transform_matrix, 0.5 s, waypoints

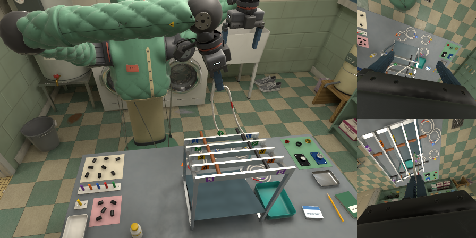R 720 222 1314, 3 30 -95, -100 9 -1, 4. L 530 363 1341, 0 0 -100, 0 100 0, 110. Camera 1219 0 1663, -73 15 -67, 20 98 0
right matrix: -0.085 -0.996 0.033 0.720 -0.949 0.091 0.301 0.222 -0.303 -0.006 -0.953 1.314; gripper: 0.004
left matrix: -1.000 0.000 -0.001 0.530 0.000 1.000 -0.001 0.363 0.001 -0.001 -1.000 1.341; gripper: 0.110

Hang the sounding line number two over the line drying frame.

right matrix: -0.085 -0.996 0.030 0.717 -0.950 0.091 0.297 0.187 -0.299 -0.003 -0.954 1.313; gripper: 0.000
left matrix: -1.000 0.000 0.000 0.530 0.000 1.000 0.000 0.363 0.000 0.000 -1.000 1.341
